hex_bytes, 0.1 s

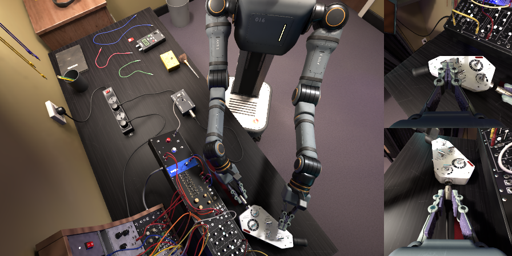R 131 892 78, 46 57 -68, -81 -4 -58, 17. L 264 839 -25, -31 53 -79, -93 0 37, 0. Camera 920, -7 92 39, 100 7 0

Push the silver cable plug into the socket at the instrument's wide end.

80480180B800800800FFF7D180582580280C804FF1
